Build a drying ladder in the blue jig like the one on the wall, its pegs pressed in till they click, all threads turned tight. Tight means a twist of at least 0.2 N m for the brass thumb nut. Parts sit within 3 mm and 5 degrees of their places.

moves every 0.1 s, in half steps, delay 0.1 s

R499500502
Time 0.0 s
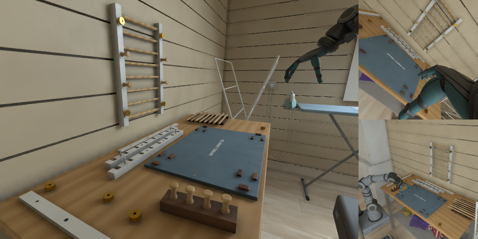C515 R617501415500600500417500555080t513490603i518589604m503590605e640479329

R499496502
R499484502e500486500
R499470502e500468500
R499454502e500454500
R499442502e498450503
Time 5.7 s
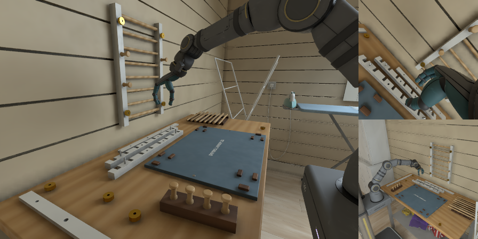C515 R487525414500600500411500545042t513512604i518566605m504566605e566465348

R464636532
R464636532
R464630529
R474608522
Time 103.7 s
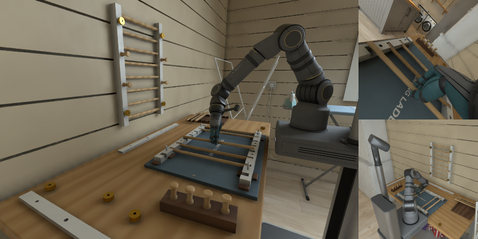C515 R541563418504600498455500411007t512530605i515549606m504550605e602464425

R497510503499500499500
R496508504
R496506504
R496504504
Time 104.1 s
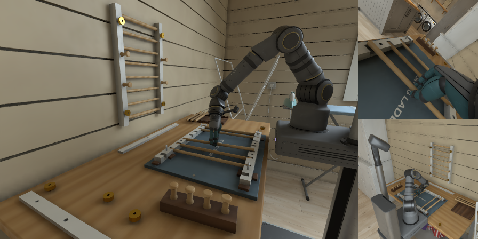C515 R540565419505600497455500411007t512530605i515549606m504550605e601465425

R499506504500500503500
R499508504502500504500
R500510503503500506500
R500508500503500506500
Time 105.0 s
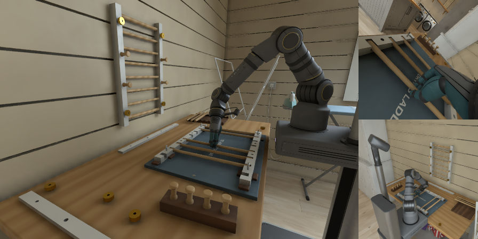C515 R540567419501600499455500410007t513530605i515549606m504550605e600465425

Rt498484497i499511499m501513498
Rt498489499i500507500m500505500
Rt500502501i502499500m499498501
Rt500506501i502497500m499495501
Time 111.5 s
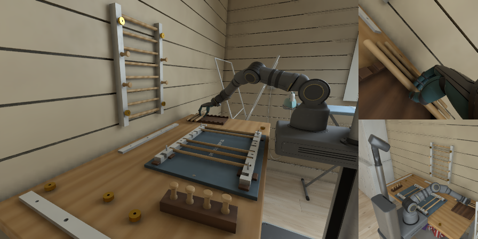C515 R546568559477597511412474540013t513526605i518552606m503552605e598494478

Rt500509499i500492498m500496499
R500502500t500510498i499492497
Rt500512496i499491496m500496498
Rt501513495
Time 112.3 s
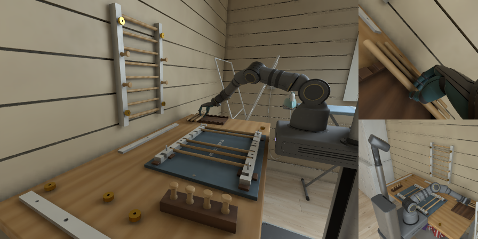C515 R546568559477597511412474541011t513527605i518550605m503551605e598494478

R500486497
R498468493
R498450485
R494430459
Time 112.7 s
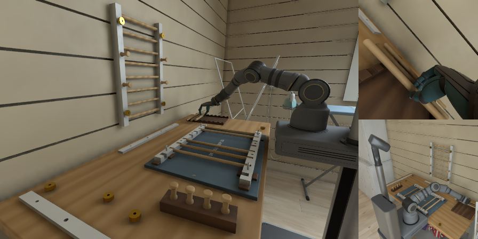C515 R546566558477597511412474541011t513527605i518550605m503551605e598493477

R492422430500498500500e492422432
R485432396500492500500
R481452376500484497500
R480472366498474496500
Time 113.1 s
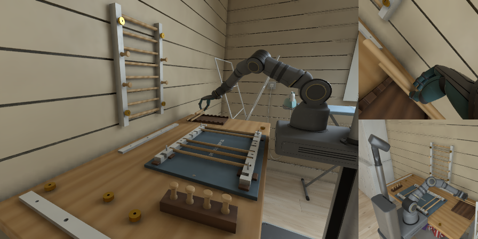C515 R544553547476597511412474539011t513527605i518550605m503551605e597480466

R479486361497466494500
R479494361497460492500
R478498359497458492500
R478500359497456492500
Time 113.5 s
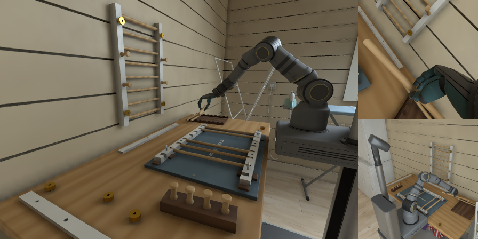C515 R540549522478597506405477522011t513527605i518550605m503551605e600469454

R478500359498456493500e517474450
R478500359500456492500
R478500359500458492500
R479500361500458492500
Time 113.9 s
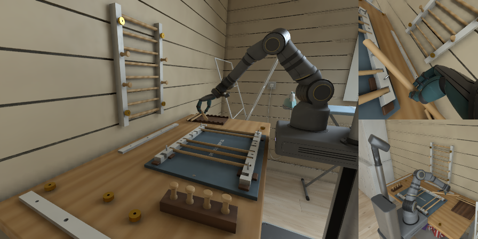C515 R536549495482598500402482495011t513527605i518550605m503551605e603463445

R479500361500458492500
R478500362501458493500
R478500362501458493500
R478500362503458494500
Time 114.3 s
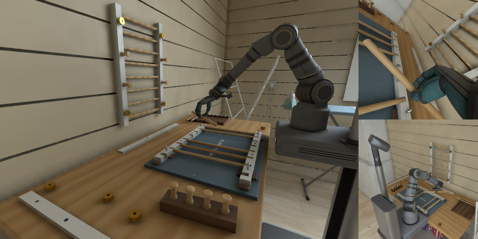C515 R533549469487599497406487469011t513527605i518550605m503551605e607460438

R479500361503458494500
R478498359503458494500
R479498361504458493500e491508456
R478498362504458493500
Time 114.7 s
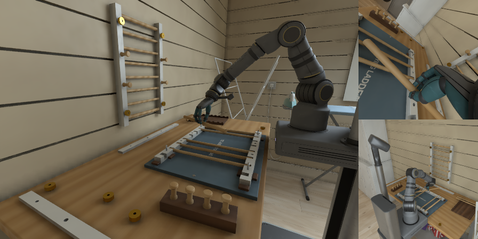C515 R529549443492600496417491445011t513527605i518550605m503551605e608459431

R478500362504458493500
R478500362504458496500
R479502361504460496500
R479506361503464497500
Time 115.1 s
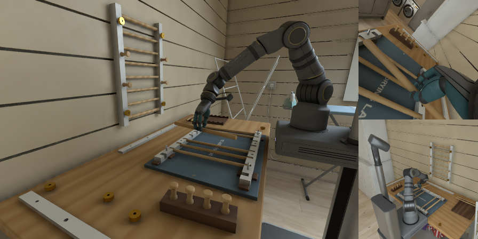C515 R525550417498600498435497424011t513527605i518550605m503551605e605462423

R481512362503470497500
R481526368503480500500
R481540379501488501500
R487548414
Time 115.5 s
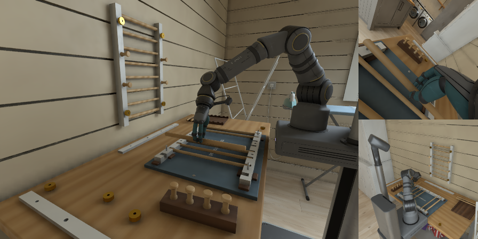C515 R521552391500600500451500413011t513527605i518550605m503551605e601469414

R493548452
R498532485
hold
hold
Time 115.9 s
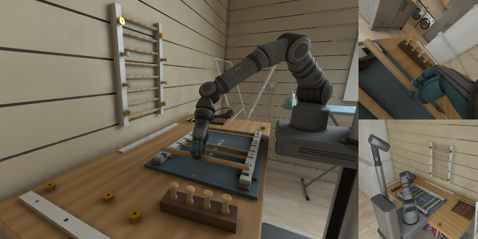C515 R519561379500600501453500412011t513527605i518550605m503551605e597475410

hold
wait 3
R501500501499500499500
R500502500498500496500
R500504500497498494500
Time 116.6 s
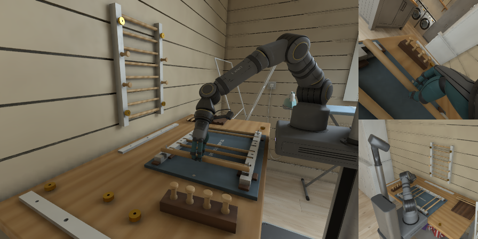C515 R520561379499600500453500412011t513527605i518550605m503551605e597475410

R499508501
R500510503497500497500
R500512503
R499512504498500496500
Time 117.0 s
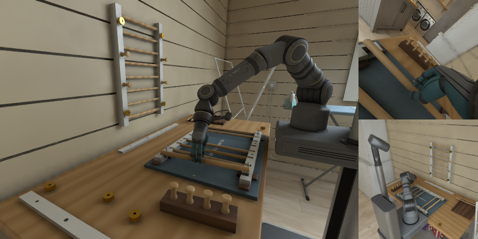C515 R519563379502600499454500411011t513527605i518550605m503551605e596477410

R496508504
R495504506
R496504504500500503500
R500508503502500504500
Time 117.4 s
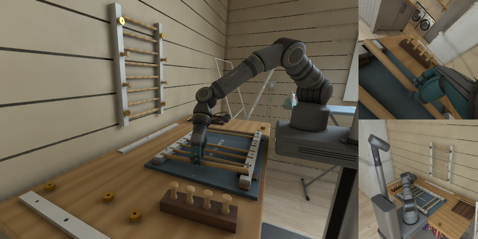C515 R519564379504600498454500411011t513527605i518550605m503551605e594479410

R501510501504500507500
R503510500504500507500
R503508500503500506500
hold
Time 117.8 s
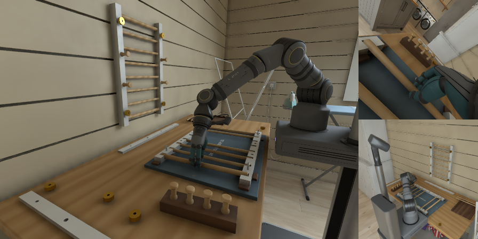C515 R519566379501600500454501411011t513527605i518550605m503551605e595479409

hold
hold
Rt498491500i500508500m500508500
R500498503t497482498i500512499m500514499
Rt499485497i499511498m500513498
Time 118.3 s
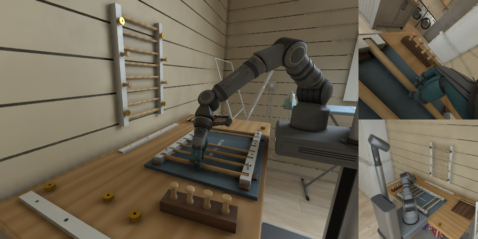C515 R519567379499600501454500411013t513526605i518551605m503552605e595478409

Rt499489499i500508500m500506500
Rt500502501i500501501m500498501
Rt500506501i501498501m500496501
Rt500508501i500496501m500496501
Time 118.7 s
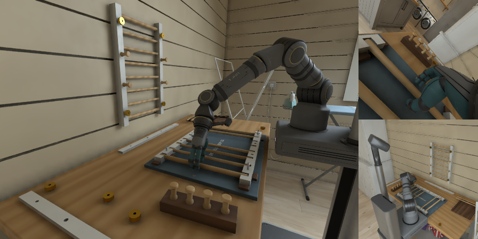C515 R519567379499600501454500411038t511512604i517563605m503563605e595478409

Rm500498500
hold
hold
hold
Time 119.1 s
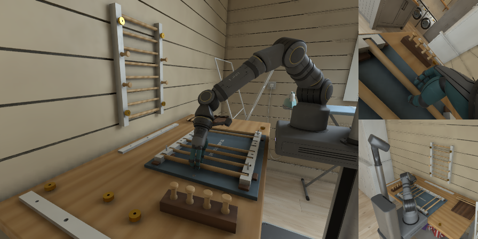C515 R519567379499600501454500411027t511520605i517559606m503559605e595478409

R502478507t502503500i500496500m500497500
R503458517t502505499i500496499m500499500
R506436549499502501500t503519494i500487496m500494498
R509430585499504501500t501501500i500498500m500499500
R513440618497510500500t501511497i500492498m500496499
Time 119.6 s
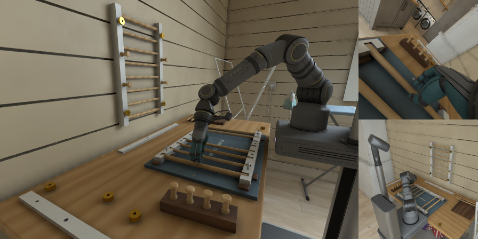C515 R519561382499600501453500411016t513526603i517553604m503557605e597475411

R515460634497518500500t499493503i500505502m500500501
R517480641496528502500t500503499i500498499m500498499
R518492642496534502500t499493502i500505501m500500501
R518496642494538503500
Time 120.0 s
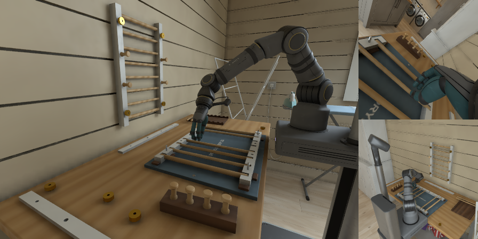C515 R522552405498600499444498417011t513529603i518551605m503554605e601466420

R518498645494542503500i500504501
R517500644496542504500
R517500644496542504500
R518500642496540504500
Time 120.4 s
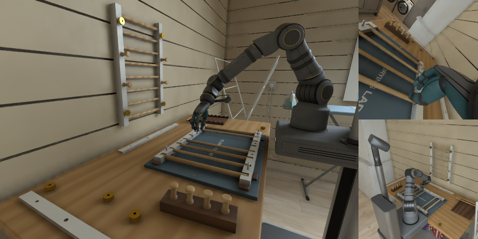C515 R525552431495600496425494434017t512525604i518554605m503554605e604462428

R518500642496542507500e497502533
R518500642497542506500
R518500642497542506500
R517500644497542506500
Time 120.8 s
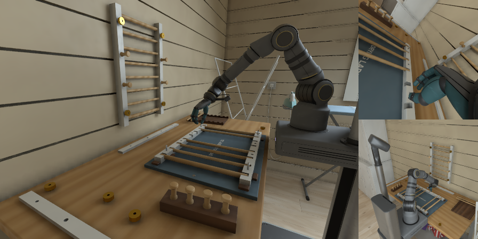C515 R528552457490599495411489456017t512524604i518555605m503554605e604462435

R517500644499542507500
R518500642499542507500
R518500642499540507500
R518500642499542507500
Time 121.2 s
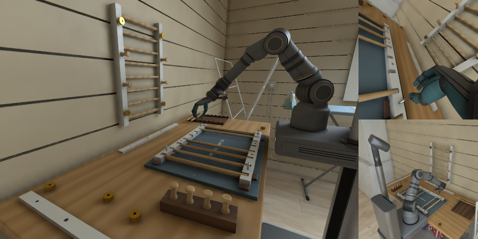C515 R530552484485599497403485482017t512524604i518555605m503554605e601464443

R516500641500542508500
R516500641502542507500
R518500639502542507500e482538546
R516500641502542507500
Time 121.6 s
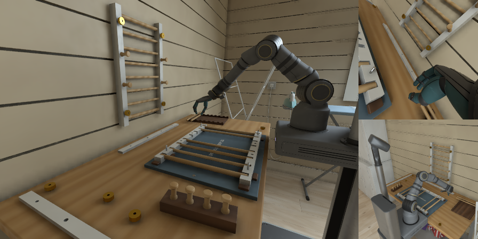C515 R533552510480598501402480508017t512524604i518555605m503554605e598470452

R516500641503540508500
R516506641504536507500
R516512638503530506500
R515528634502522504500
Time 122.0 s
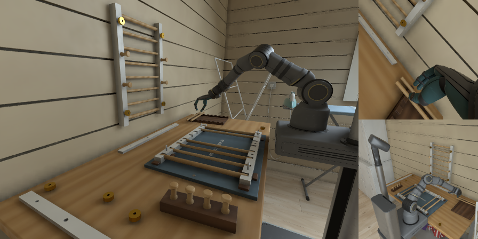C515 R536553537477597507408476532017t512524604i518555605m503554605e596478462

R513540624
R509552590501506501500
R505550551
R501534520
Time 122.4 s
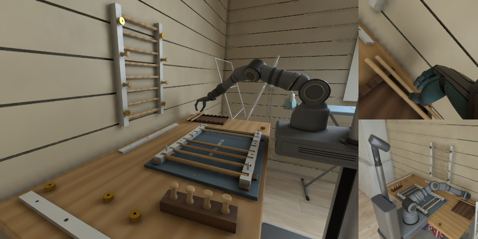C515 R539559559477597510412475541017t512524604i518555605m503554605e597494477

hold
hold
hold
hold
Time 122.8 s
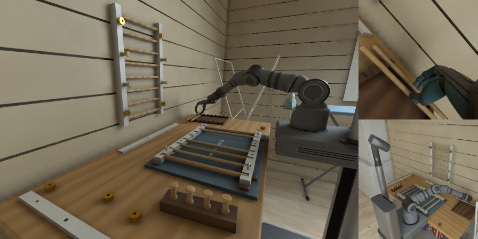C515 R539564562476597511413474541017t512524604i518555605m503554605e598498480

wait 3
R499508499
R499516499503498500500
R499522499
R500520500
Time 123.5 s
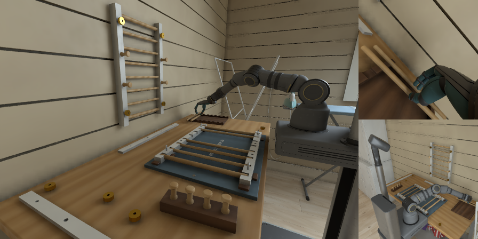C515 R539565562476597511412474541017t512524604i518555605m503554605e598498480

R500516500
R500512500
hold
hold
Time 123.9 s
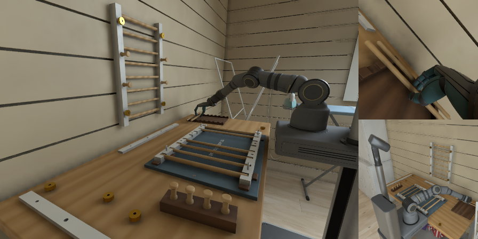C515 R539569562476596512412474540017t512524604i518555605m503554605e598500480

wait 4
R500500497
hold
hold
hold
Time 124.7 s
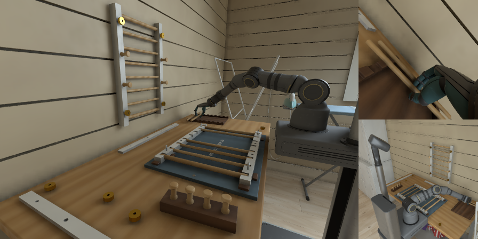C515 R539569561476596512412474540017t512524604i518555605m503554605e598500480

Rt501506500i500494500m500495500
Ri500493500
hold
Rt500504500i500496500
Rt500506499i500495499m501497499
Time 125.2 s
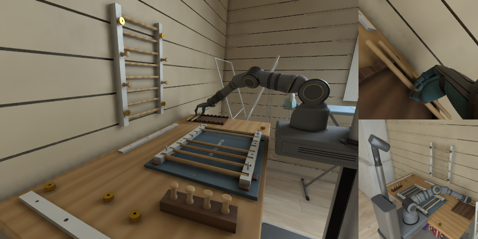C515 R539569561476596512412474540009t513528605i518550606m503550606e598500480

Rt500508499i500493499m501496499
Rt501510498i500492498m501495499
Rt501512497i500491497m500494498
Rt501513496i499490496
Rt501514494i499490495m499494497
hold
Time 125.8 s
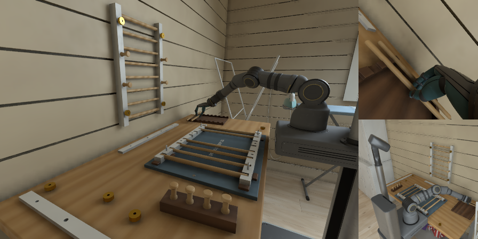C515 R539569561476596512412474540007t513529606i519548606m504549606e598500480

hold
hold
R501494501
R501486499
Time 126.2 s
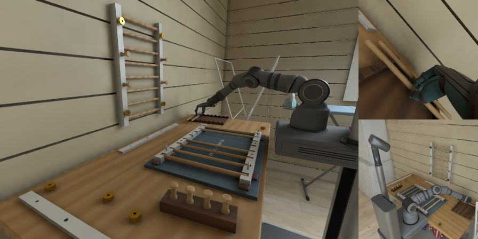C515 R539569561476596512412474540007t513529605i518548605m503548605e598500480

R503468491
R503452479
R507440449499496499500
R511438418499490499500
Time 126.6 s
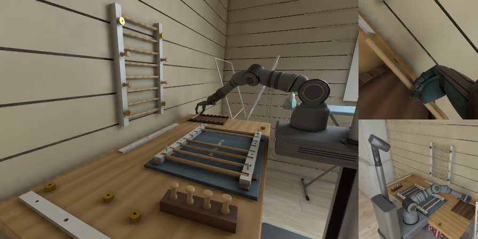C515 R539564560476596512412474540007t513528605i518548605m503548605e598496478

R516450389498474496500e495414432
R518466375497458492500
R518482366495444490500
R518490363497438489500
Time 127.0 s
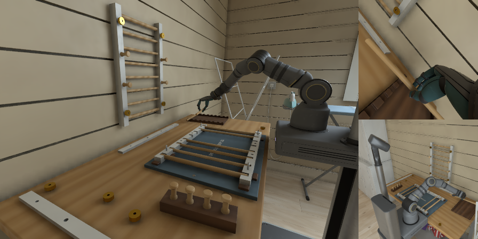C515 R542555542477597508407476528007t513528605i518548605m503548605e597481467

R518496363497436489500
R518498363498434487500
R516500362501434487500
R518500361501434487500
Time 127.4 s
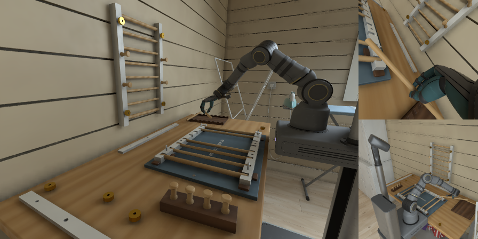C515 R545554517482598499402482490007t513528605i518548605m503548605e599472459

R518500361502434489500
R518498361502434489500
R516498362504434490500
R518500361507434490500
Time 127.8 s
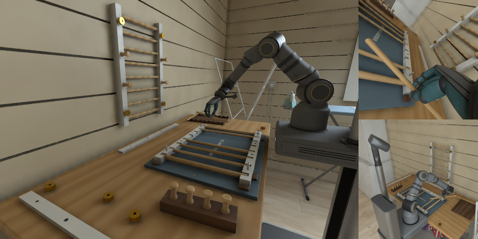C515 R548554491491599496413490451007t513528605i518548605m503548605e602466450

R519502362507434490500
R519506362507438493500
R519512365505450494500
R517522373504464496500e519484453
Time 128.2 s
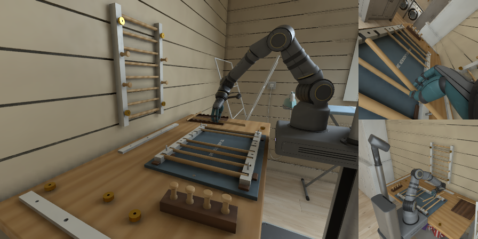C515 R552554465497600498440497420007t513528605i518548605m503548605e606461441

R513530403503480497500
R509534440
R505524474
hold
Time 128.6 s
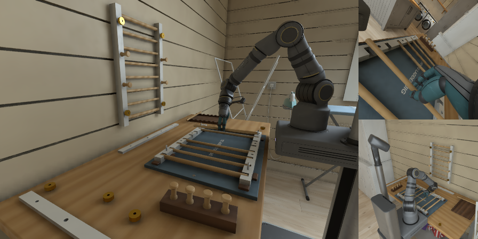C515 R555559446499600501454500411007t513528605i518548605m503548605e608459434

hold
hold
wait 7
R499502501
R500506500
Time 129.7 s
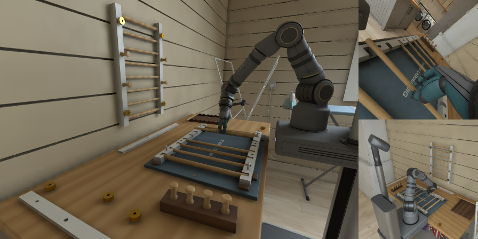C515 R555561445499600500454500411007t513528605i518548605m503548605e607459434

R501510499
R501510499499500499500
R501512499
R500512500
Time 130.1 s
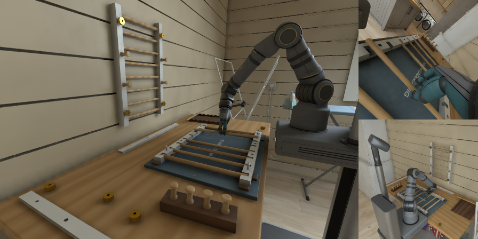C515 R555562445500600500454500411007t513528605i518548605m503548605e606460434

R499512501
R497510503
R496508504499500499500
R496504504
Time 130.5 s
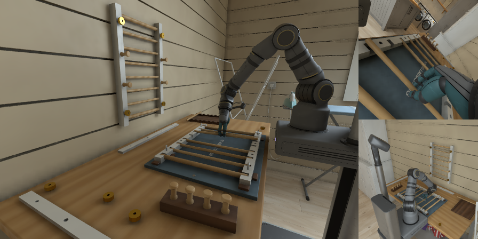C515 R555565445500600500454500411007t513528605i518548605m503548605e605461434

R497506503500500500500
R499508501502500504500
R501510501503500506500
R501508501503500506500
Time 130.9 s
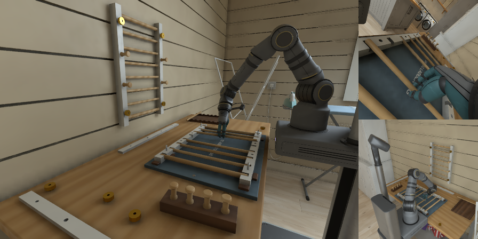C515 R554566445499600500454500411007t513528605i518548605m503548605e603462434

R501504501
hold
hold
Rt498492500i500510500m500508500
Rt497486499i500511499m500513499
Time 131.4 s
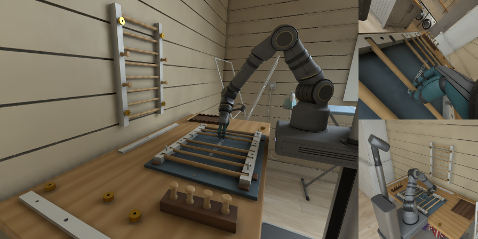C515 R554567445497600501454500411007t513528605i518548605m503548605e603462434

Rt497483498i499511499m500512498
Rt499492500i500507500m500507500
Rt500502500i500501501m500500501
Rt501507501i500498501m501497502
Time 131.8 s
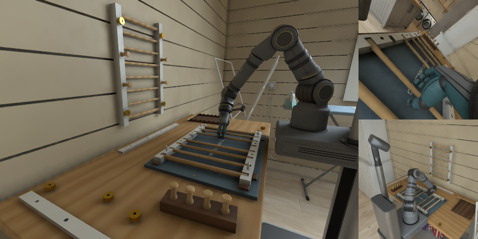C515 R554567445497600501454500411033t510514604i518560604m502561604e603462434

Rm501496501
Rt500504500
Rt500502500
hold
hold
